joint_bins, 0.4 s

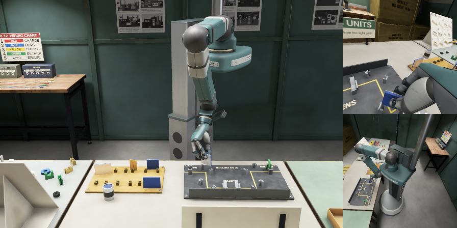R joints 76 85 131 -79 42, 168 -295 88, 45 -12 -89, -32 -95 -3, 2, tips 16 36 125, 21 51 126, 4 55 125. Torso joints 862. Base. Camera 785 -1315 728, -58 74 -35, 79 61 -2

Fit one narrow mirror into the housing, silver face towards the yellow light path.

128 131 125 129 128 0 128 128 128 128 128 128 128 128 128 128 128 128 128
